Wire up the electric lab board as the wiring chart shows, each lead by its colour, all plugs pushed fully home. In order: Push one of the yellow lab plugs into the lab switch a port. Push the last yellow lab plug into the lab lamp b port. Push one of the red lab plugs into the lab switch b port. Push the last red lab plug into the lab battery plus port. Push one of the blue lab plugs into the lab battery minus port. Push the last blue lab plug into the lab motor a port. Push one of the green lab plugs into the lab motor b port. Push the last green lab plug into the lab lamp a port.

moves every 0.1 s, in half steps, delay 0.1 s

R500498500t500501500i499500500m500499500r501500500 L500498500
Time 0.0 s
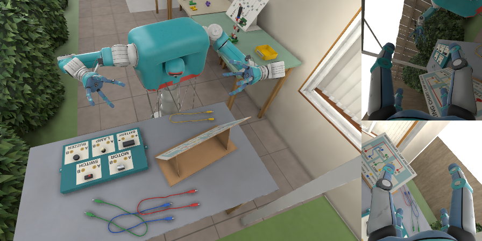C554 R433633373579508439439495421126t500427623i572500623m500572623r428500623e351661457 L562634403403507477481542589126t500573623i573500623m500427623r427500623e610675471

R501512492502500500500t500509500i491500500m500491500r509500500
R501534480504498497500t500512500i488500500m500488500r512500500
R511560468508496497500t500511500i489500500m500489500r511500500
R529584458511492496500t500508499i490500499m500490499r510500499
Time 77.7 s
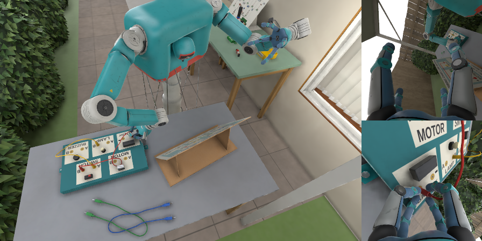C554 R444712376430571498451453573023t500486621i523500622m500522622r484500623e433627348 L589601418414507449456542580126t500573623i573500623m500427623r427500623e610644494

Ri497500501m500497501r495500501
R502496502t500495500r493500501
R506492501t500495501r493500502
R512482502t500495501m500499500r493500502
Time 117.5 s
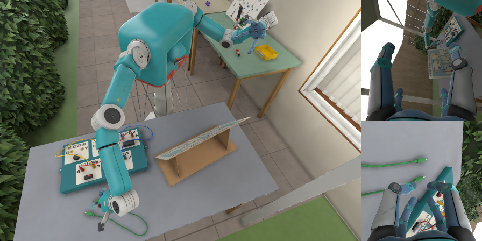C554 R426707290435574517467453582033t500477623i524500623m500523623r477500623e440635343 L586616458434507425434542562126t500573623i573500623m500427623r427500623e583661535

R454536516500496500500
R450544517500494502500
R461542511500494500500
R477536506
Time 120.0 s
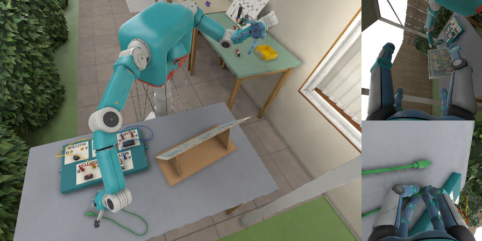C554 R416720294434574513463453580010t500485622i509500624m500508624r484500622e436640345 L586616458434507425434542562126t500573623i573500623m500427623r427500623e583661535

Rt500507497i486500491m500486491r511500495
R500510502t500516491i474500479m500474479r524500485
Rt500523485i466500468m500466467r532500476
R500506502t500521486i467500469r530500477
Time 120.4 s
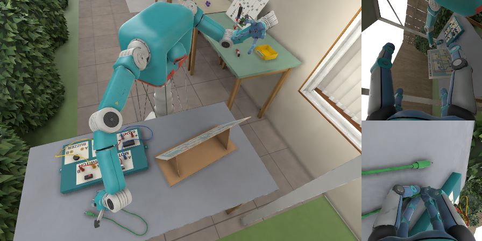C554 R415720294434574513464453580006t500487621i506500623m500506623r487500621e436640345 L586616458434506425434542562126t500573623i573500623m500427623r427500623e583661535

R500494502t500519488i469500473m500469472r528500479
R500476502t500515491i473500478m500472477r525500483
R501448506t500515490i473500477m500472476r526500481
R500424512502500498500t500512492i476500481m500475480r523500485
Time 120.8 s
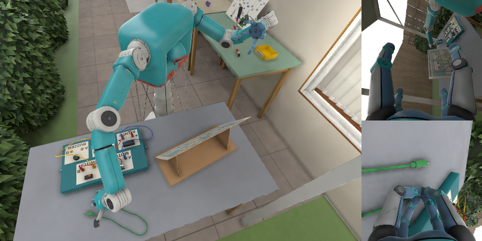C554 R416717294434574514463453580002t500489620i504500621m500505622r486500621e434638345 L586616458434507425434542562126t500573623i573500623m500427623r427500623e583661535

R498406523516496485500t500511493i478500483m500476482r521500486
R496396535533490470500
R497398543543488456500t500509495i481500486m500479485r518500489
R497408551546492450500t500511493i478500483m500476481r522500486
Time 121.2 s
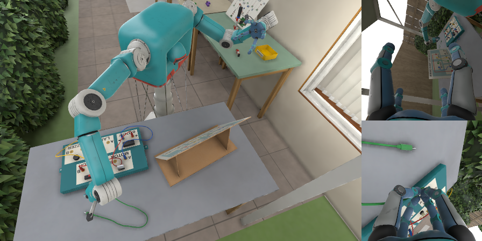C554 R416697300445580523452447570003t500489620i504500621m500505622r486500621e426620346 L586616458434507425434542562126t500573623i573500623m500427623r427500623e583661535

R497422553545496444500t500514491i475500479m500473478r525500483
R497434555543502440500t500516489i472500476m500470474r527500480
R497444555538510437500t500518487i470500472m500468470r530500477
R495452554533516433500
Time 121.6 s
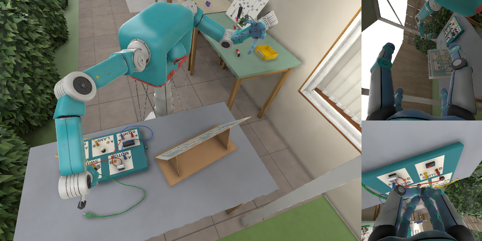C554 R416682312480585549430453553002t500489620i504500621m500505622r487500621e421606351 L586616458434507425434542562126t500573623i573500623m500427623r427500623e583661535

R495462554523524433500
R495470554516532436500
R495474554504542442500
R497480551495548446500
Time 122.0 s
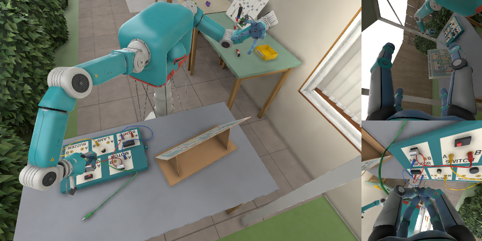C554 R417675324530575559425480563002t500489620i504500621m500505622r487500621e418601354 L586616458434507425434542562126t500573623i573500623m500427623r427500623e583661535

R496488549484554456500
R496496549476560466500e491450532
R498502547468562477500t500515489i473500476m500471474r527500480
R499510543461562488500t500511493i478500483m500476481r521500486
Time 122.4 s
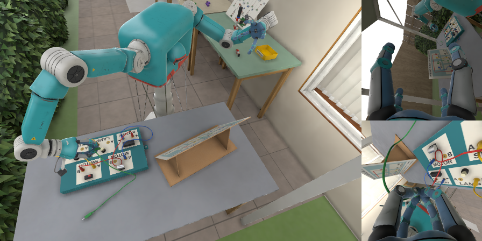C554 R417673334570566528455510589002t500489620i504500621m500505622r487500621e416591359 L586616458434507425434542562126t500573623i573500623m500427623r427500623e583661535

R500518538460560501500
R502528534459556511500
R503544530459550521500t500513491i475500480m500473478r524500483
R504562526466544526500t500512493i476500482m500474480r523500485e489500508
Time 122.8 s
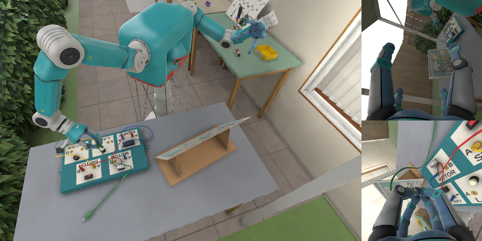C554 R417678341568569476494539592002t500489620i504500621m500505622r487500621e416580368 L586616458434507425434542562126t500573623i573500623m500427623r427500623e583661535

R501590520481526517500t500511493i478500483m500476481r521500486e490552463
R498608511e493596432
R498594500e499598437
R500564500
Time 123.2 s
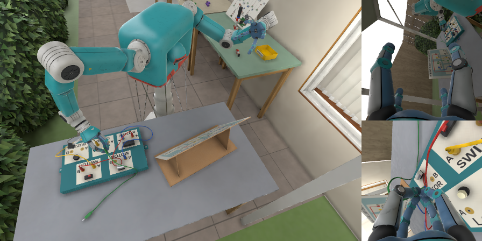C554 R417698344556571458503549587003t500489620i504500621m500505622r486500621e413590362 L586616458434507425434542562126t500573623i573500623m500427623r427500623e583661535

R501530504
R500508502500502500500
hold
hold
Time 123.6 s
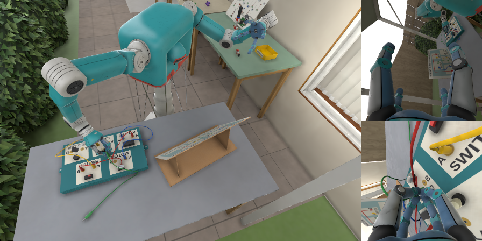C554 R417705344555571457503550587003t500489620i504500621m500505622r486500621e414599357 L586616458434507425434542562126t500573623i573500623m500427623r427500623e583661535

hold
hold
R507506495498500502500
R515512491
R519510491498500502500
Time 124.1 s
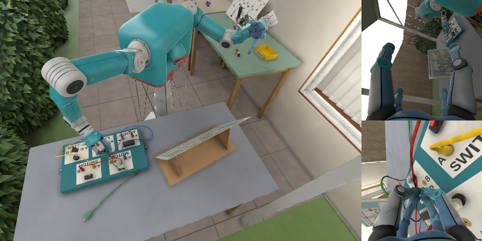C554 R418705343555571457503550587003t500489620i504500621m500505622r486500621e414599357 L586616458434507425434542562126t500573623i573500623m500427623r427500623e583661535

R519502491498500502500
R515500491496500503500
R511502492498500502500
R505506495
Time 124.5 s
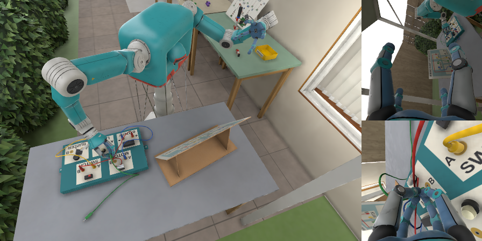C554 R422707341554572456502552586003t500489620i504500621m500505622r486500621e414599357 L586616458434507425434542562126t500573623i573500623m500427623r427500623e583661535

R504506497
R502504500
R502502500
R500504500
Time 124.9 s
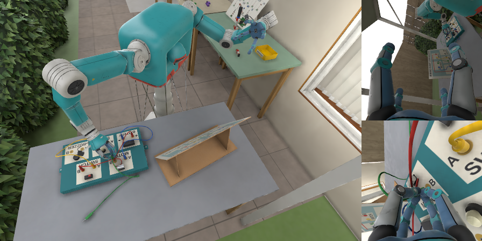C554 R423708341553572456502551586003t500489620i504500621m500505622r486500621e414600357 L586616458434507425434542562126t500573623i573500623m500427623r427500623e583661535

R498506500
R498504500t500509495i480500486m500478485r519500489
R498504500t500510494i479500484m500477483r520500487
Rt500513492i476500481m500474479r524500484
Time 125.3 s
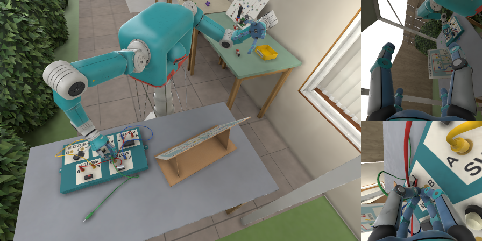C554 R423709341553572456502551586003t500489620i504500621m500505622r486500621e414601356 L586616458434507425434542562126t500573623i573500623m500427623r427500623e583661535

Rt500515490i473500477m500471475r527500481
Rt500517488i471500474m500468472r529500478
Rt500518487i470500472m500467470r531500476
hold
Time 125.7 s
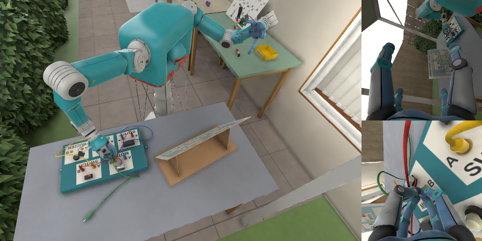C554 R423710341554572456502551586003t500489620i504500621m500505622r486500621e414602356 L586616458434507425434542562126t500573623i573500623m500427623r427500623e583661535

R498506500500500500500
R498512498500500498500
R498516498
R498514498
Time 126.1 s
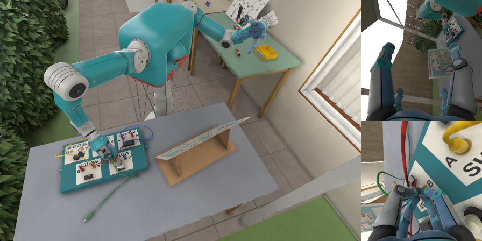C554 R423711341554571455502552586002t500489620i504500621m500505622r486500621e414603355 L586616458434507425434542562126t500573623i573500623m500427623r427500623e583661535

R500516498
R500516500
R500514498
hold
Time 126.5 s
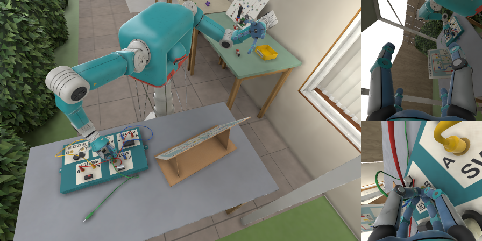C554 R423712341555571455502552585002t500489620i504500621m500505622r486500621e414606354 L586616458434507425434542562126t500573623i573500623m500427623r427500623e583661535

hold
hold
R500502500t500518488i470500473m500468471r530500477
R500498500t500512492i479500482m500476480r524500484
Rt500499500i500500496m500498495r506500496
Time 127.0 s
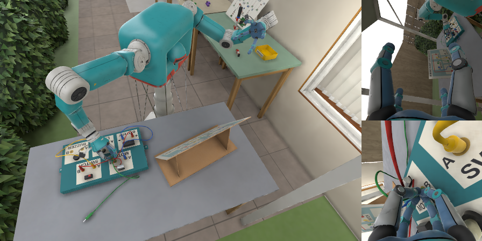C554 R423712341554571455502552586002t500489620i504500621m500505622r486500621e414606354 L586616458434507425434542562126t500573623i573500623m500427623r427500623e583661535

Rt500490503i516500501m500514500r494500501
Rt500489503i517500502m500516501r491500502
Rt500489503r491500502
Rt500494502r492500502
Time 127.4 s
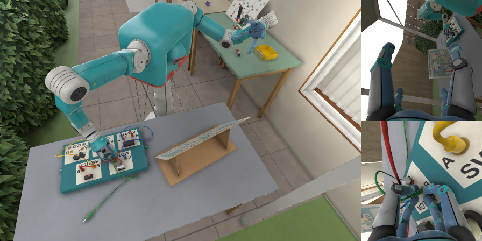C554 R423712341554571455502552586020t500480622i515500621m500514621r481500622e414605355 L586616458434507425434542562126t500573623i573500623m500427623r427500623e583661535

R498498502t500497501i508500503m500510503r496500501
R495492505i509500502m500510503r499500500
R489484508i509500503m500511503
R480468516t500501499i508500501m500510502
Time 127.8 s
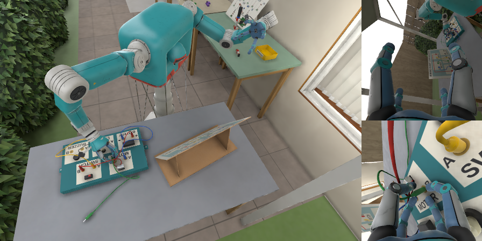C554 R422711341554571456502552586031t500476624i522500623m500521623r476500623e414604355 L586616458434507425434542562126t500573623i573500623m500427623r427500623e583661535

R471448523i501500500m500503500
R468426526i498500500m500498500
R468410526i497500499m500496499
R475412520
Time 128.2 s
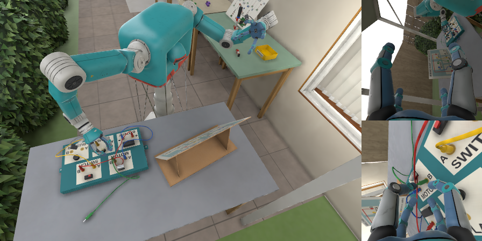C554 R416699346554572455502552586035t500477623i525500624m500526624r477500623e414596359 L586616458434507425434542562126t500573623i573500623m500427623r427500623e583661535

R482426515
R491456508
R496484503
hold
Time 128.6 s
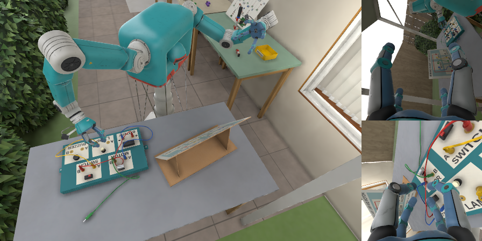C554 R413686348554572455502552586033t500477623i523500623m500524623r477500623e416583365 L586616458434507425434542562126t500573623i573500623m500427623r427500623e583661535

hold
R493482485500504498500
R488466466504510497500
R477466439518522497500
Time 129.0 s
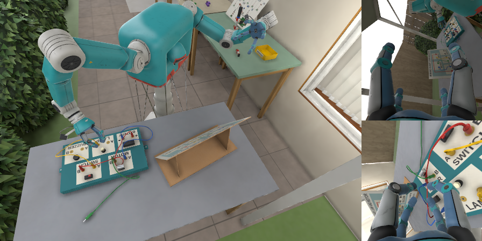C554 R412684346554571454505551586033t500477623i523500623m500524623r477500623e417582366 L586616458434507425434542562126t500573623i573500623m500427623r427500623e583661535

R470476418532534499500
R472490407541540505500
R480502406543542513500
R488510407536546520500
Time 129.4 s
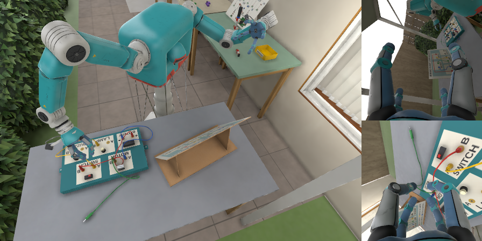C554 R407681329542582461526530592033t500477623i523500623m500524623r477500623e421577368 L586616458434507425434542562126t500573623i573500623m500427623r427500623e583661535

R499516409529552526500
R510518415517560526500
R517522422504566522500
R525524431491568518500
